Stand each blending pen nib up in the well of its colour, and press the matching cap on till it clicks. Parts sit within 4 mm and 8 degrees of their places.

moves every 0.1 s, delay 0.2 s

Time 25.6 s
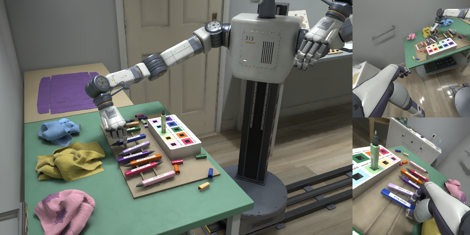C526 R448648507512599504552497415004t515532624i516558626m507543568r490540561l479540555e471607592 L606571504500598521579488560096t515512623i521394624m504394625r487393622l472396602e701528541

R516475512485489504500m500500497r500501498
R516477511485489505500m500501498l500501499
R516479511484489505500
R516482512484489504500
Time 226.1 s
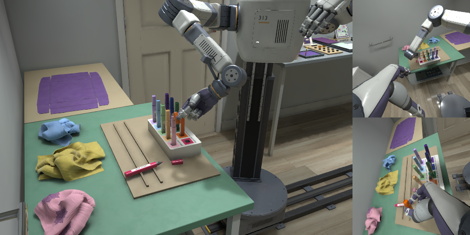C526 R500613487431548446466544583004t517533624i516558626m506545566r490542559l478540553e498536537 L612548518486594532584494553096t515512623i521394624m504394625r487393622l472396602e711506556

R506498535517499509500
R505502535517500509500
R505505532516501509500
R504509525512501507500
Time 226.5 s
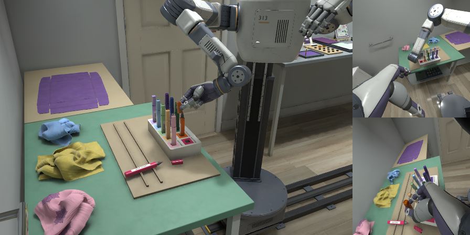C526 R503612502426551456460518590004t515533624i516558626m506545566r490542559l478540553e500536536 L612548518486594532584494553096t515512623i521394624m504394625r487393622l472396602e711506556

R503511517508501505500e509508493
R501508509
hold
hold
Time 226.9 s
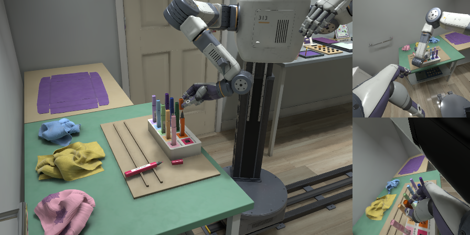C526 R504615512421550465460500592004t515533624i516558626m506545566r490542559l478540553e503539533 L612549518486594532584494553096t515512623i521394624m504394625r487393622l472396602e711506556

hold
R502501500503502500500
R504502500505503500500
R504504500
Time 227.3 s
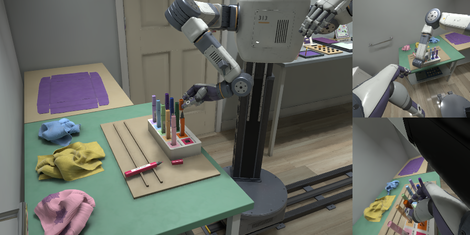C526 R504615512420550467461499592004t515533624i516558626m506545566r490542559l478540553e503540533 L612548518486594532584494553096t515512623i521394624m504394625r487393622l472396602e711506556

R502508500501501500500
R500513500
R499516500t501507499i501492498
R500515500
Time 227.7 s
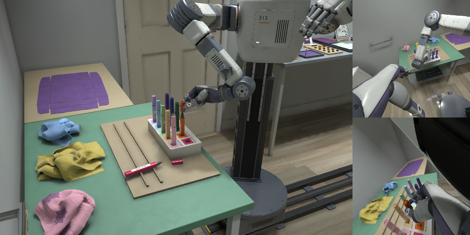C526 R505619512419551470463496593004t515533624i516558626m506545566r490542559l478540553e505543532 L612548518486594532584494553096t515512623i521394624m504394625r487393622l472396602e711506556

R500511500
R500505500
hold
hold
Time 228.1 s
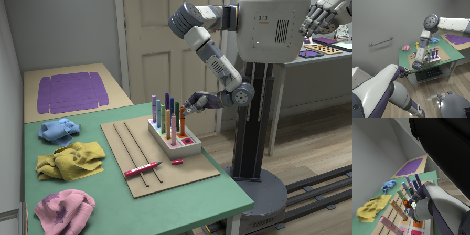C526 R505623512419551470463496593004t515532625i516558626m506545566r490542559l478540553e506546531 L612549518486594532584494553096t515512623i521394624m504394625r487393622l472396602e711506556

R500501500t501504499i501496499
Rt500500499i500499500
Rt500498500i500502500
Rt499496500i499504500
Rt500490500i499512499m500500502r500500502l500500502
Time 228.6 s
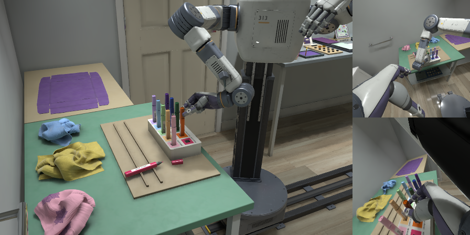C526 R505623512419551470463496593006t516531625i516559627m506545566r490542559l478540553e506546531 L612548518486594532584494553096t515512623i521394624m504394625r487393622l472396602e711506556

Rt499492500m500499505r500500503l500499504
Rt500497499i500506499r500500503
Rm500499505l501499504
Rt500502500r500500502l501500502
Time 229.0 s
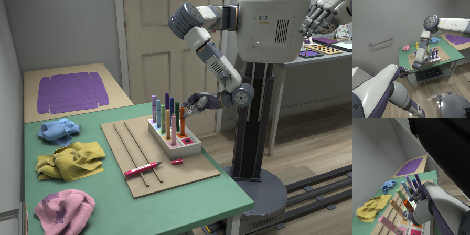C526 R505623512419551470463496593018t515523625i515570625m506544570r490542562l478539557e506546531 L612548518486594532584494553096t515512623i521394624m504394625r487393622l472396602e711506556

Rl501500502
R500493500m500500502r500500502l500500501
R499482499
R495472494501499498500r500499501
R488468486502498495500r500499501
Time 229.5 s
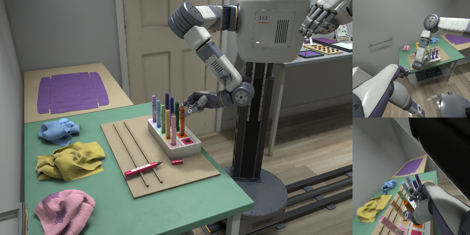C526 R505620512419551470463496593016t515525625i515569625m506543574r490542564l479539559e505544531 L612549518486594532584494553096t515512623i521394624m504394625r487393622l472396602e711506556

R480471475503497492500
R472480466505497489500r500499501
R467489460506496487500
R465496457506495486500
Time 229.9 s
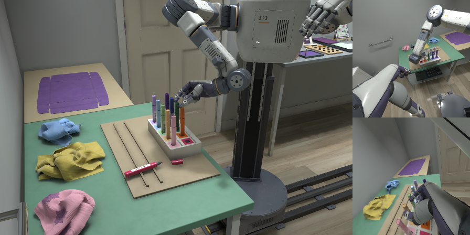C526 R498609503427561470459496591016t515525625i515569625m506543574r490541565l479539559e499535537 L612548518486594532584494553096t515512623i521394624m504394625r487393622l472396602e711506556

R465503457506494486500
R465509457505494486500
R469519461505495488500
R474530467504496490500e502530492
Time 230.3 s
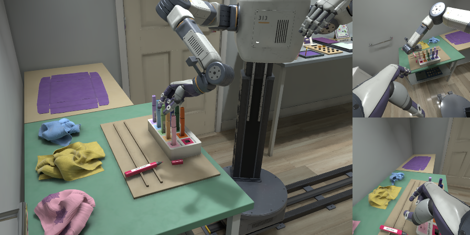C526 R484611485443577471452497588016t515525625i515569625m506543574r490540566l479539559e495536539 L612548518486594531584494553096t515512623i521394624m504394625r487393622l472396602e711506556

R480541474503496492500e501541492
R485549481502497494500e504543493
R489552487502498496500e511541491 Le500500500
R493554490501498497500e513544492
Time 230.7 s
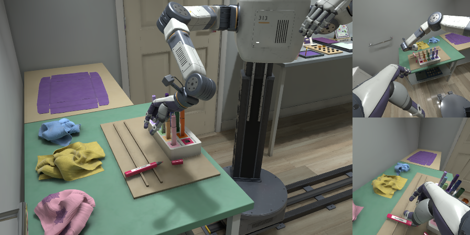C526 R475625474454584473448499586016t515525625i515569625m506543574r490540566l479539559e496550536 L612548518486594531584494553096t515512623i521394624m504394625r487393622l472396602e711506556

R496549493500499497500e513540494
R497541496500499498500e513533495
R499528498e510522497
hold
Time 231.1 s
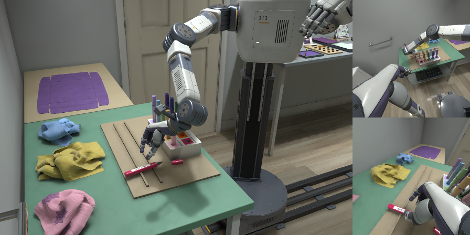C526 R472645471458587474447500585016t515525625i515569625m506543574r490540566l479539559e502566533 L612549518486594532584494553096t515512623i521394624m504394625r487393622l472396602e711506556

R501503500
hold
R500500500
R500501500t500506500i500496500
R500507499
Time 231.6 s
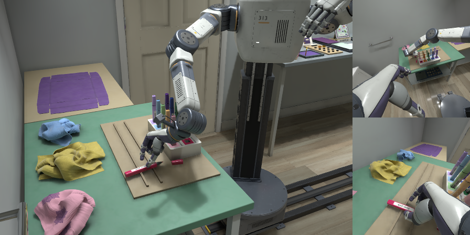C526 R472648471458587473447500585016t515525625i515569625m506543574r490540566l479539559e503569533 L612548518486594532584494553096t515512623i521394624m504394625r487393622l472396602e711506556

R501514499t500506500i500496500
R501515499t500505500i500495500
R500512500t500505500
R500506500t500505500i500495500
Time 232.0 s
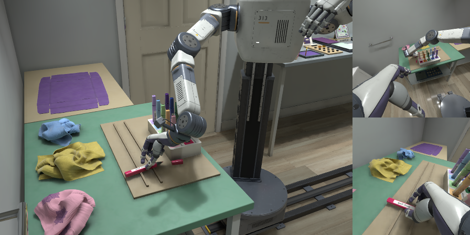C526 R472653471458587473447500585007t515532625i515564625m506543574r490540566l479539559e505572532 L612548518486594532584494553096t515512623i521394624m504394625r487393622l472396602e711506556

Rt499501500i500497500
Rt500504498i501496498m500501499
Rt500508497i501493497m500500497r500500497l501500497
hold
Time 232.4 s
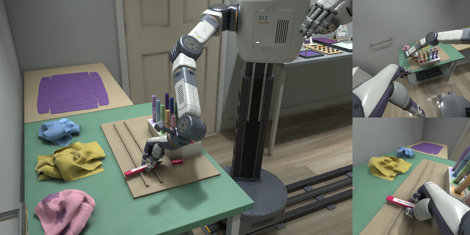C526 R472654471458587473447500585004t515534625i515562626m506543574r490540566l479539559e506574532 L612548518486594532584494553096t515512623i521394624m504394625r487393622l472396602e711506556

R500497500m500500497r500500497
R500486500i501493499m500500497r500500497l500500497
R500472500m500500497
R500458500t501507498m500500497r500500497
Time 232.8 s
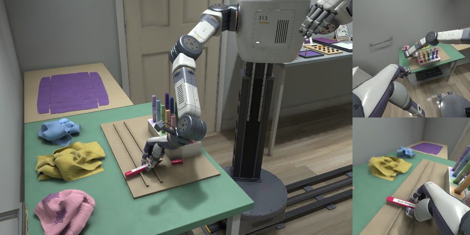C526 R472652470458587473447500585003t515535624i515561625m507544570r490540562l479539556e505572532 L612549518486594532584494553096t515512623i521394624m504394625r487393622l472396602e711506556

R500450501500499501500m500500497l500501498
R502452503502497502500
R504460506504494504500m500500497r499501498
R507472509505489506500
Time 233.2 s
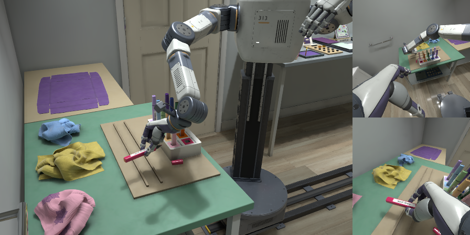C526 R473634471457586473445499584003t515535624i516561626m507544567r491540559l479540553e498559535 L612548518486594532584494553096t515512623i521394624m504394625r487393622l472396602e711506556

R508481512506485507500m500501498l500501499
R509487514508484508500r500502499
R509488514508483508500
R510488514508482507500
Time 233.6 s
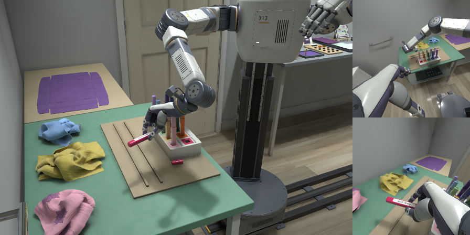C526 R476624476454584472431486571003t515535624i516561626m507544564r490541558l478541552e492550538 L612548518486594532584494553096t515512623i521394624m504394625r487393622l472396602e711506556

R510488514508482506500
R511488515508482505500
R510488515508482504500
R510488514508482503500
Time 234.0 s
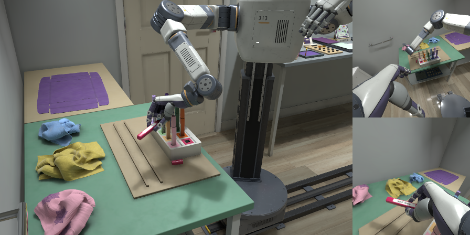C526 R480619481454584470417472549003t515535624i516561626m507545564r490542557l478541552e488544543 L612548518486594532584494553096t515512623i521394624m504394625r487393622l472396602e711506556

R510488514508482502500
R510488513509482501500e484492518
R510489513509483500500e484494519
R510491513510483499500e484494520
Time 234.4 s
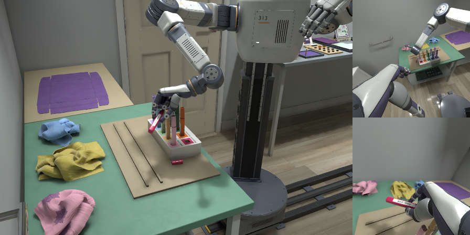C526 R485614487460586468409466522003t515535624i516561626m507545564r490542557l478541552e483538549 L612548518486594532584494553096t515512623i521394624m504394625r487393622l472396602e711506556

R511492513511483498500e483498521
R511492512512484497500e484498521
R511492511513485496500e487496519
R512493510514486495500e488501517
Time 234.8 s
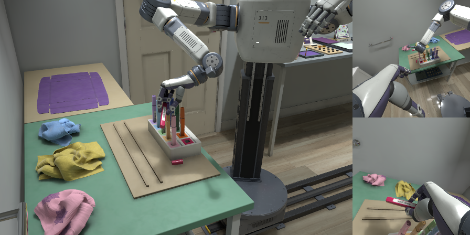C526 R489611493469591473406467494003t515535624i516561626m507545564r490542557l478541552e476537557 L612548518486594532584494553096t515512623i521394624m504394625r487393622l472396602e711506556

R512492509516488495500e490502514
R511495507517490495500e496498507
R511495505518491495500
R511497504518493496500
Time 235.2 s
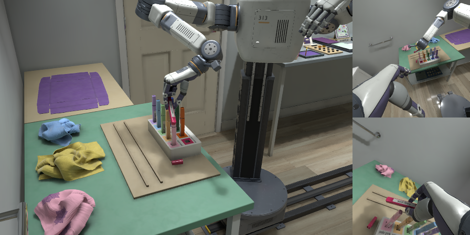C526 R494608497479597490407477471003t515535624i516561626m507545564r490542557l478541552e473536563 L612549518486594532584494553096t515512623i521394624m504394625r487393622l472396602e711506556

R511499503519495497500
R511503502520496498500
R510507501520497499500
R510510500521499501500
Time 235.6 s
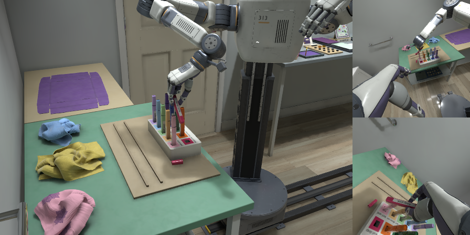C526 R499608500484598515409491459003t515535624i516561626m507545564r490542557l478541552e476534559 L612548518486594532584494553096t515512623i521394624m504394625r487393622l472396602e711506556

R509511499521500503500
R509512498520500504500
R509513497519500505500
R509514497519500506500e533504470
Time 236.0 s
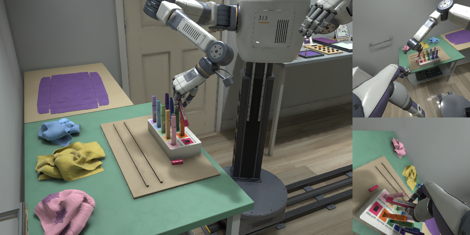C526 R503612500481589542410501457003t515535624i516561626m507545564r490542557l478541552e485535548 L612549518486594532584494553096t515512623i521394624m504394625r487393622l472396602e711506556

R508513497519501507500
R507513496519501508500t502507498
R507514496518501509500
R506515496516500510500
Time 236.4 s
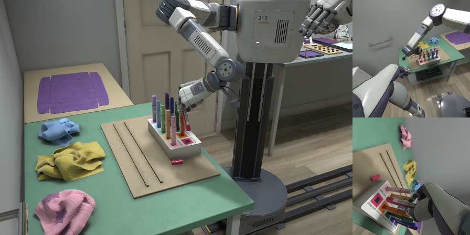C526 R506617500474571565409504459003t515535624i516561626m507545564r490542557l478541552e498539536 L612548518486594532584494553096t515512623i521394624m504394625r487393622l472396602e711506556

R505517496515500509500
R504519497511500507500
R503519498507500505500
R501512500
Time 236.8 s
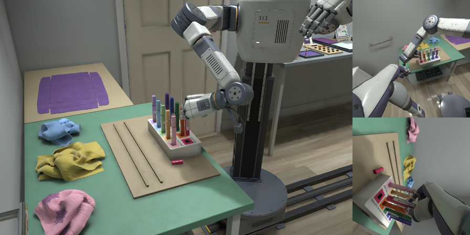C526 R508623499466553578408501460003t516535624i516561626m507545564r490542557l478541552e511549528 L612548518486594532584494553096t515512623i521394624m504394625r487393622l472396602e711506556

hold
hold
hold
hold
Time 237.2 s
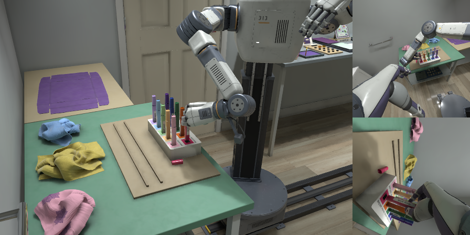C526 R508626499465550579408500460003t516535624i516561626m507545564r490542557l478541552e513552527 L612548518486594532584494553096t515512623i521394624m504394625r487393622l472396602e711506556

R502502500499496500500t500506498i501492497
R503505500499493501500
R502507501499494501500
R501508500
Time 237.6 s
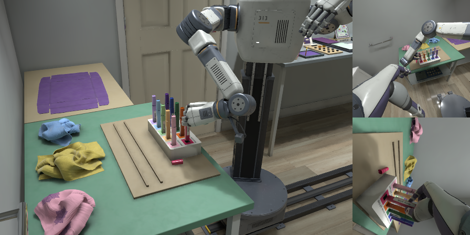C526 R509627499461550577411499455004t516534624i516560625m507545564r490542557l478541552e513551527 L612549518486594532584494553096t515512623i521394624m504394625r487393622l472396602e711506556

R500506500
hold
hold
hold
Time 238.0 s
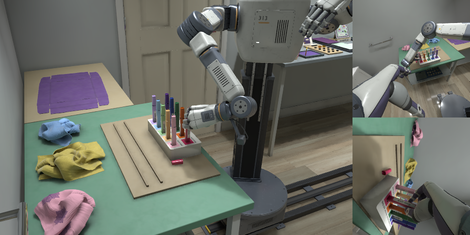C526 R509629499459551576412499453004t516534624i516560625m507545564r490542557l478541552e514552527 L612548518486594532584494553096t515512623i521394624m504394625r487393622l472396602e711506556

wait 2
R500512500
R500522500
R500524500
R500516499
R500509500
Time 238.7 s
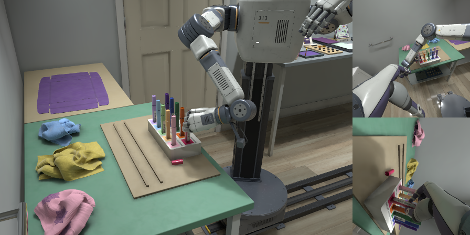C526 R509634499459551576411499454004t516534624i516560625m507545564r490542557l478541552e515556526 L612548518486594532584494553096t515512623i521394624m504394625r487393622l472396602e711506556

Rt499508498i501494498
hold
hold
hold
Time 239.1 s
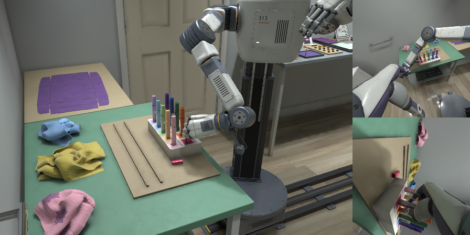C526 R509638499459551576411499453004t516534624i516561625m507545564r490542557l478541552e516559526 L612548518486594532584494553096t515512623i521394624m504394625r487393622l472396602e711506556

Rt500503499i500496499
R500501500t500499500i500499500
Rt500498500i500502500
Rt500496500i500504500
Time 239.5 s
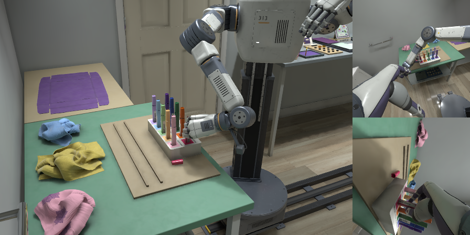C526 R509638499459551576411499453004t515533624i515561625m507545564r490542557l478541552e516559526 L612548518486594532584494553096t515512623i521394624m504394625r487393622l472396602e711506556

Rt500488500i500511500m500500502r500500502l500500502
Rt500482500i500517500m500498504r500500503
Rm500499506r500500504l501498505
Rm500499507r500500504
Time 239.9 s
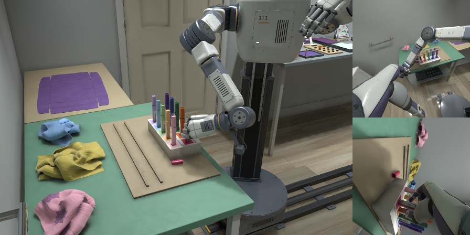C526 R509638499459551576411499453020t515522625i515572625m507544566r490542559l478541554e516559526 L612548518486594532584494553096t515512623i521394624m504394625r487393622l472396602e711506556

Rr500497504l500500503
Rm499500504r500498504l500500502
Rl500500502
hold
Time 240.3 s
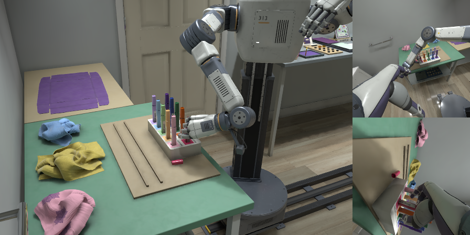C526 R509638499459551576412499453032t515514624i515580625m507543573r490540564l478540558e516559526 L612548518486594532584494553096t515512623i521394624m504394625r487393622l472396602e711506556

hold
R500499500
R500492500
R500480500
R500466500
R499454499
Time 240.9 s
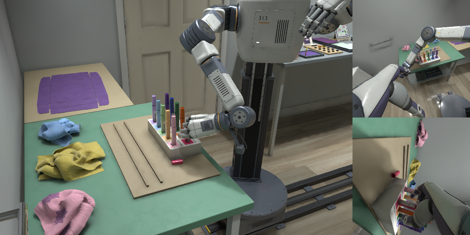C526 R509636499459551576412499453033t515514624i515580625m506543574r490540566l478539559e515556526 L612549518486594532584494553096t515512623i521394624m504394625r487393622l472396602e711506556

R498450497498501499500
R496454493495503497500
R492465488491506496500
R488477483488508494500
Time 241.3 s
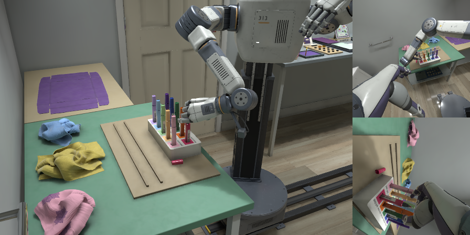C526 R508618498460553575411499454033t515514624i515580625m506543574r490540566l478539559e510543529 L612548518486594532584494553096t515512623i521394624m504394625r487393622l472396602e711506556

R487490480485509493500
R486502480485509493500
R488515482486509494500
R489529484487508494500
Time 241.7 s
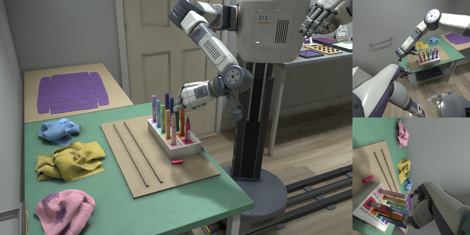C526 R504611491474569568407499465033t515514624i515580625m506543574r490540566l478539559e505540532 L612548518486594532584494553096t515512623i521394624m504394625r487393622l472396602e711506556

R491542487489506495500
R492550489491505496500
R494554491493504497500
R495555492493503498500
